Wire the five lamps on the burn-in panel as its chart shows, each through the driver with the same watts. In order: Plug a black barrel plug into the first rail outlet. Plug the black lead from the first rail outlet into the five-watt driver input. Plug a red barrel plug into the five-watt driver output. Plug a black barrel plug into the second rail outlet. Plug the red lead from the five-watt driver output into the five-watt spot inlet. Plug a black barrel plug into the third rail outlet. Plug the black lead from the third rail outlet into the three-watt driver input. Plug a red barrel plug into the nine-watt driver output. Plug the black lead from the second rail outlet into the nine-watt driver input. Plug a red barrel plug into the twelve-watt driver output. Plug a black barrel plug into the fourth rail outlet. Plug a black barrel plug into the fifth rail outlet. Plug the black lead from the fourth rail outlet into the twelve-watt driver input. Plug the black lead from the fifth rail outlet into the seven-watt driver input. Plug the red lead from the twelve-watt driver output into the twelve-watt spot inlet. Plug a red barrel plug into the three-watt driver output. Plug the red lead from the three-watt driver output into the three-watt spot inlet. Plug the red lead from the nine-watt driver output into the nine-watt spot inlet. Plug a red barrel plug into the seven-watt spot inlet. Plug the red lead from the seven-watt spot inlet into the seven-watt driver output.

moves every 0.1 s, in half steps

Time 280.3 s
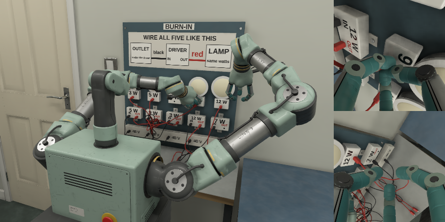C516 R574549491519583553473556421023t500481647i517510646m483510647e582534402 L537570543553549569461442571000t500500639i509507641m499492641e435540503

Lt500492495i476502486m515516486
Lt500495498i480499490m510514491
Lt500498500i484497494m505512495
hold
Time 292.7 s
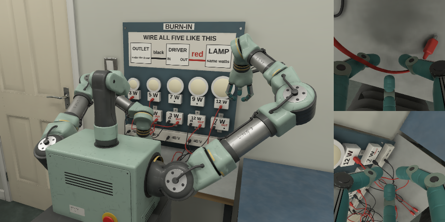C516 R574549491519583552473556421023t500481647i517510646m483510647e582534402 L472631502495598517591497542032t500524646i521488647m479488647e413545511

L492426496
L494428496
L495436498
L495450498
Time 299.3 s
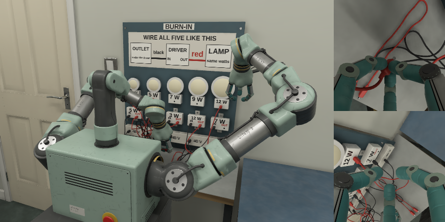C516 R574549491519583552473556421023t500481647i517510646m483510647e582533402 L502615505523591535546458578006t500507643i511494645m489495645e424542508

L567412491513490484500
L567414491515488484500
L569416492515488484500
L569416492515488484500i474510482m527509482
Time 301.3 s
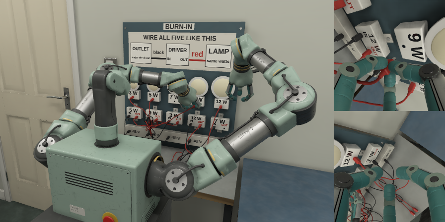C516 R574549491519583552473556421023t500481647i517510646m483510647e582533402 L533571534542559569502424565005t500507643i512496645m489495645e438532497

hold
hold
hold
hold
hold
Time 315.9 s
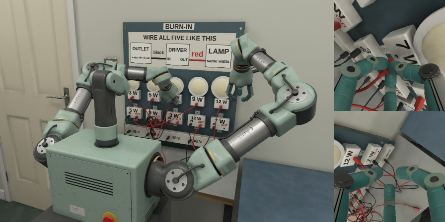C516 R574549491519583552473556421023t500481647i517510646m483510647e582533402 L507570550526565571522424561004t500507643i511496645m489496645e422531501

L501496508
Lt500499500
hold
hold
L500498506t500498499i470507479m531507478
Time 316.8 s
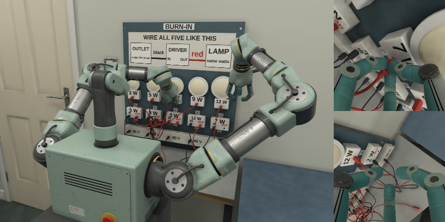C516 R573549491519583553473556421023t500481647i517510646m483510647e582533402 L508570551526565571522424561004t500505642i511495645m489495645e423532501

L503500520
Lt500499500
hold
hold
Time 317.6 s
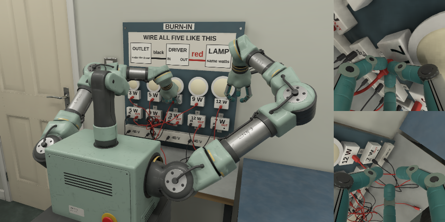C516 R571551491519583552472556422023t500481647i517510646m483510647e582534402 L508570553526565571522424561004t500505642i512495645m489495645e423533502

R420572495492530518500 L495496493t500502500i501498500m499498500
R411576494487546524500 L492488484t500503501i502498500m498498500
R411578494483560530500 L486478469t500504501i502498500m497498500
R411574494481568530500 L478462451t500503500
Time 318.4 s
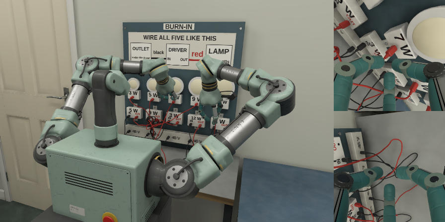C516 R547574490520594528422532446023t500481647i517510646m483510647e576533420 L504562542525566571523425562015t500512643i515492646m485491645e417524496

R429562498480582516500 L402428423491500503500t500505502i501498501
R431560497479582512500 L380440446489500504500t500503501
R431560497480582509500 L364452471487500505500t500502501i501499500
R432560499479584506500 L354468498485500505500
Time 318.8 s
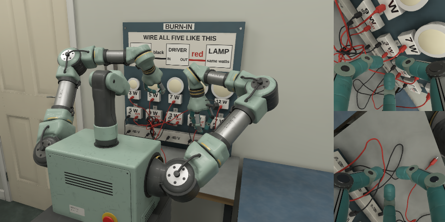C516 R535585489519598506403519488023t500481647i517510646m483510647e570534433 L486551530524570567524429566022t500519646i516490646m484491646e402518490

R432560499479584501500e455522582 L353480517485500505500
R432560499480584497500 L353490530485500505500
R434560499480582492500 L354494538487500505500
R433560497479582490500 L353496541487500505500e391532488
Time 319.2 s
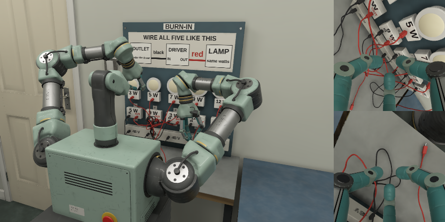C516 R525595489517598486407521530023t500481647i517510646m483510647e563538446 L463549534522576561526435571023t500520646i517490646m484491646e382521489

R435564496478582487500 L354496543487500505500
R433568497479582482500 L354498543487498505500
R433572497477580478500 L358498543489498504500
R432580499478578476500 L366498540491498503500
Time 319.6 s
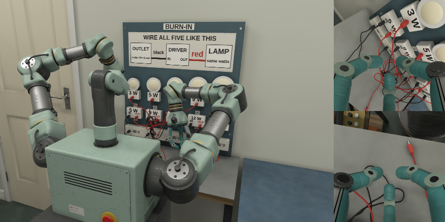C516 R514606488515593467431534564023t500481647i517510646m483510647e556546459 L440549541520581555527441576023t500520646i517490646m484491646e366527486

R434588501477576472500 L377498536492500503500
R444598503479572471500 L396498529494500502500
R457600505479564471500 L417498524497500503500
R477594506483550476500 L447496513
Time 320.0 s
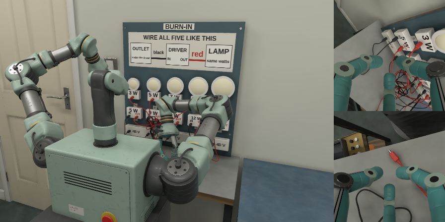C516 R505618488513587452462549579023t500481647i517510646m483510647e548559470 L423549547520583553528444578023t500520646i517490646m484491646e356532484

R495578508487536481500 L474496505499500503500
R504552505
R507526502498510494500
hold
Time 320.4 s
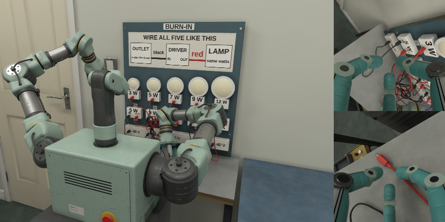C516 R503631490511582443484558580023t500481647i517510646m483510647e545567474 L418549548519583552528445578023t500520646i517490646m484491646e355533483

R501500497
hold
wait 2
R501498497
L505496496
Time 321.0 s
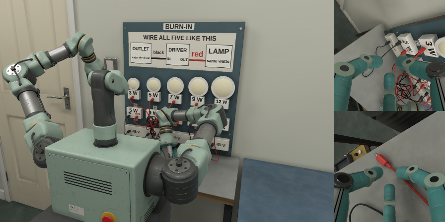C516 R503631490511582443484558580023t500481647i517510646m483510647e545567474 L418549548519583552528445579023t500520646i517490646m484491646e355532483

R503498497 L507496495
hold
hold
hold
hold
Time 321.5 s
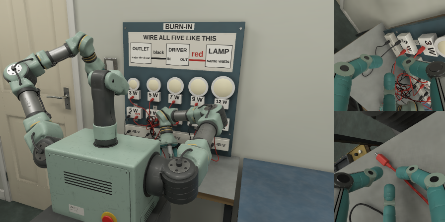C516 R504631490511582444484558580023t500481647i517510646m483510647e545567474 L419549548519583552528445579023t500520646i517490646m484491646e355532483

R502514482489502498500
R505530468477502496500
R508538457470502494500
R510536456472500493500
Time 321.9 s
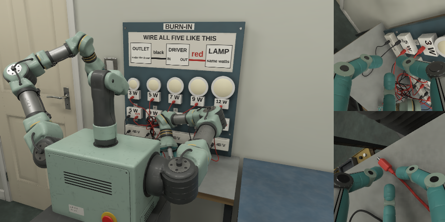C516 R504634486512576436486565575023t500481647i517510646m483510647e545570475 L419549548519583552528445578023t500520646i517490646m484491646e355532483

R509524461479500495500
R507514466e507528502
R504504475e510518498
R505502483t500504500i497498500m503498500
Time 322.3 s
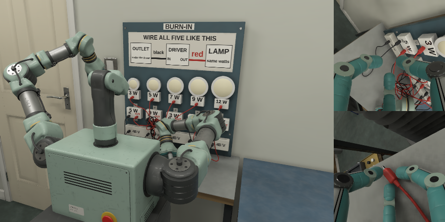C516 R505638481514570430487572568023t500481647i517510646m483510646e545574475 L419549548519583552528445579023t500520646i517490646m484491646e355532483

R503502490t500505500m504498500
R502504493t500505500i496498500m504498500
Rt500504500i496498500m504498500
R501502497t500501500i500501500m501500500
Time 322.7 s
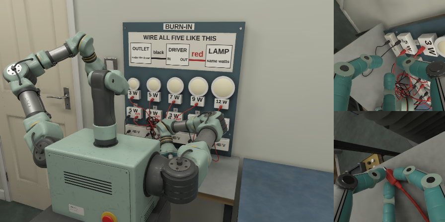C516 R505638480514570430487572568013t500486647i514507646m487507647e546575475 L419549548519583552528445579023t500520646i517490646m484491646e355532483

R501502497t500505497i494498497m507497496
Rt500510494i487494492m514493491
Rt500514492i481491489m519490488
Rt500514492i477489485m523489485
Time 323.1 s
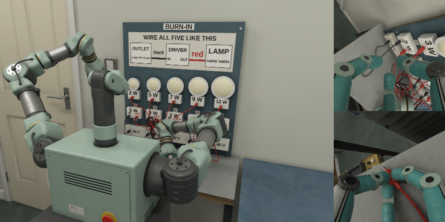C516 R506639480514570430487572568006t500492643i513505645m488504645e546575475 L419549548519583552528445579023t500520646i517490646m484491646e355532483

Rt500512493m523490485
hold
Ri478491486
hold
R501492497501500502500i477492485m523491485
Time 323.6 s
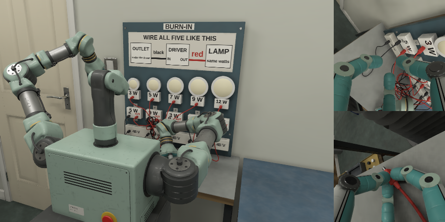C516 R506639480514569429487572568005t500493643i512504644m489503645e546575475 L419549548519583552528445579023t500520646i517490646m484491646e355532483

R501476497503498501500
R503462497503496503500
R503452497503494503500
R509444497507486508500t500510494
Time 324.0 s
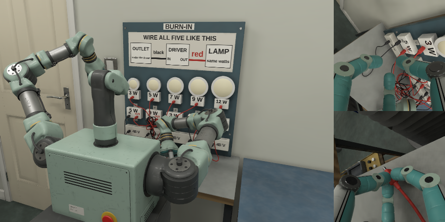C516 R506633480514571431485571569004t500494643i512504644m489503645e547572474 L419549548519583552528445579023t500520646i517490646m484491646e355532483

R518434498512476517500m523492484
R535424498519460523500m524492484
R551422499525446529500
R563426498531436531500i476492485
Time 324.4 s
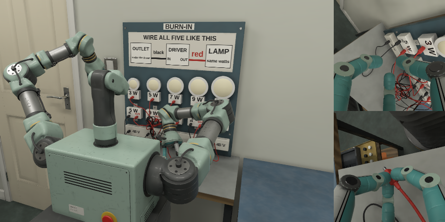C516 R511623480519580442462560570004t500494643i512504644m489504645e551561469 L419549548519583552528445579023t500520646i517490646m484491646e355532483

R568434499531430531500
R570444500531426527500
R572452499529424521500m524492484
R570460500528422518500
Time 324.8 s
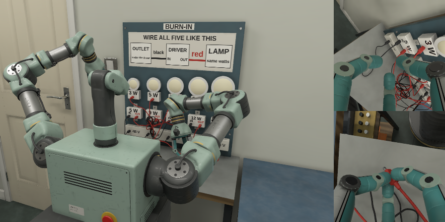C516 R523614481524591466428541556004t500494643i512504645m489504645e560550458 L419549548519583552528445579023t500520646i517490646m484491646e355532483

R570464498526422514500i476493485
R568468499527420509500t500509495
R568470499525420506500
R568470499526418501500m525493484
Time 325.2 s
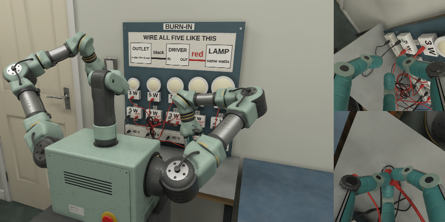C516 R533610482529595491408530525004t500494643i512504645m489504645e569544445 L419549548519583552528445579023t500520646i517490646m484491646e355532483

R568472499524418496500
R568472501524420491500i475493484
R567474503525420487500
R569476507525422482500
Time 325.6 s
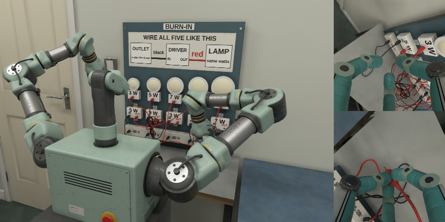C516 R544606484531593518407533487004t500494643i512505645m489504645e579543430 L419549548519583552528445579023t500520646i517490646m484491646e355532483

R569476509524422478500t500508495m525493483
R571476514524422472500
R571476519524424468500
R572478527525426463500m526493483
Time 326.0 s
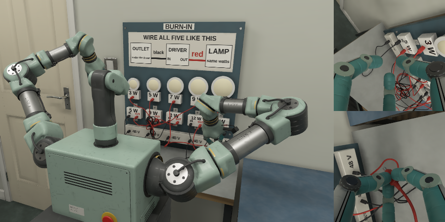C516 R556602487531585543425550456004t500494643i512505645m489504645e587546415 L419549548519583552528445578023t500520646i517490646m484491646e355532483

R572480533524430459500t500507496
R571482549525432457500
R569484566525434452500i474493483e528550449
R564488587524442455500e517540481
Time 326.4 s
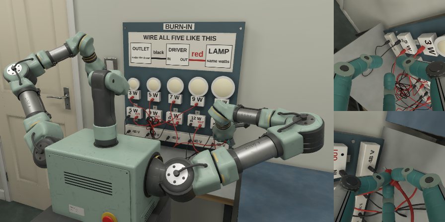C516 R567599496529571565459570442004t500494643i512505645m489504645e593555404 L419549548519583552528445578023t500520646i517490646m484491646e355532483

R552492609519456463500
R536496617512472474500i475493484
R514498610508486486500
R494498596
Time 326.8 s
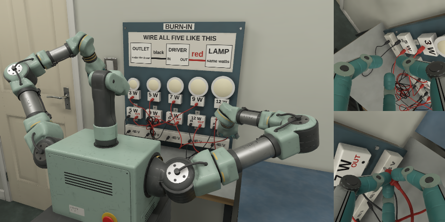C516 R573599514527562573479578442004t500494643i512505645m489504645e593557409 L419549548519583552528445579023t500520646i517490646m484491646e355532483

R478496580t500506496i474493483
R475496560
R481496535t500512493i478489485m523489485
hold
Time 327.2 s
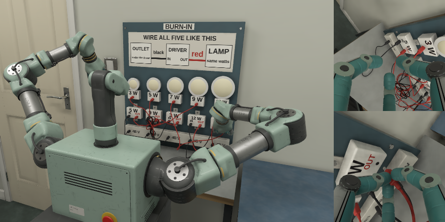C516 R569599523527562574479579442004t500495642i512504645m489504645e590556419 L419549548519583552528445579023t500520646i517490646m484491646e355532483

hold
Ri477490485
R499498498m523489484
hold
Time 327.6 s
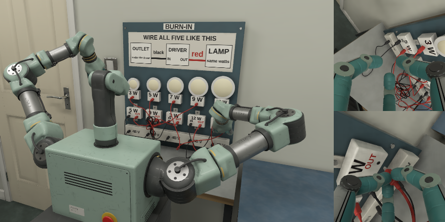C516 R569599524527561574479579442003t500495643i512504645m489504645e589556420 L419549548519583552528445578023t500520646i517490646m484491646e355532483

hold
hold
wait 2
R500496506502494499500
R502494512502490499500
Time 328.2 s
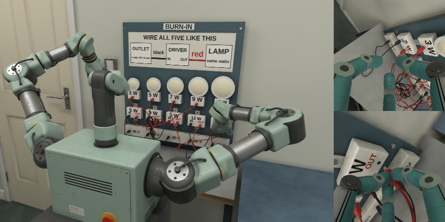C516 R569599524526561575480579442003t500495643i512504645m489503645e589556420 L419549548519583552528445579023t500520646i517490646m484491646e355532483

R506494517
R507496519e497500510
R506496517e496498512
R505496515e494496513
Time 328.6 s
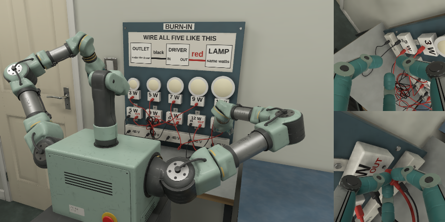C516 R570598527524561576481579442003t500495643i512504645m489504645e589556421 L419549548519583552528445578023t500520646i517490646m484491646e355532483

R503496509
hold
hold
hold
R502500506t500512492i475488483m525488482
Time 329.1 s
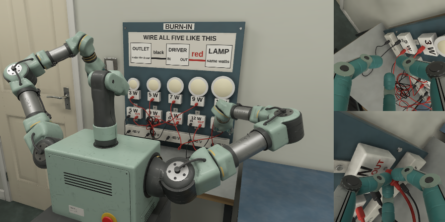C516 R570598528524561576481579442003t500495642i512505645m489504645e589556421 L419549548519583552528445578023t500520646i517490646m484491646e355532483

R503500509502500499500t500513491i474487482m526488481
R505500515
R506500517m526487481
R506500517
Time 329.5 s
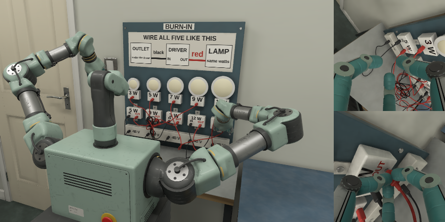C516 R571598529524561576481580442003t500496642i512505645m489504645e589556422 L419549547519583552528445578023t500520646i517490646m484491646e356532484

R507500519
hold
hold
hold
hold
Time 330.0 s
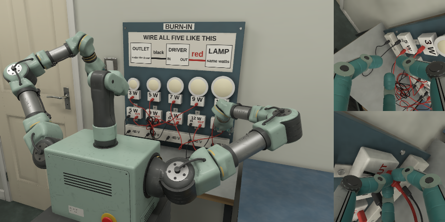C516 R571598530524561576481580442002t500497641i512505645m489503645e588556423 L419549548519583552528445578023t500520646i517490646m484491646e356532484

hold
R501500504t500509495i477488484m524489483
R499498498500500500500t500499500i487494493m513495492
R499498496t500487505i500502500m499503500
R498496494t500484506i505505502m494506502
R495488485t500484505i506505502m494507502
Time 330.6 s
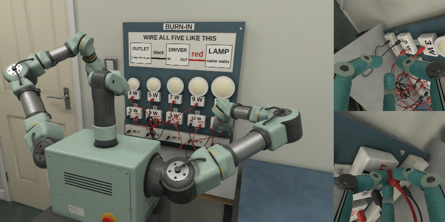C516 R571598530524561576481579442009t500490644i513506645m487504645e589556423 L419549548519583552528445579023t500520646i517490646m484491646e356532484

R490480474t500491503i505505502m494507502
R485468459500500500500t500492502i502502500m498503500
R483462447498500501500t500495501m499500500
R478452429492500503500t500500499i499499500m501499500
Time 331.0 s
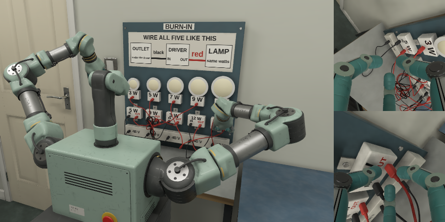C516 R569595525524561576481579442026t500478647i518511646m482511647e589555419 L419549548519583552528445579023t500520646i517490646m484491646e355532483

R477442415485500505500e496458448
R476432400477502506500t500502500
R479428390471502508500
R488430385467502508500t500501500
